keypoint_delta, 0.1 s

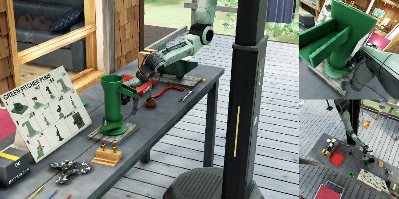R -107 887 2004, -6 97 -23, -96 1 27, 46, tips 19 12 147, 19 100 148, 8 53 89, -13 48 79. Base. Camera 1761, 0 38 92, 100 -1 0

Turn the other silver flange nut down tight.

R512499492499501500499500500t500500500i500500500m500500500r500500500 B500500500
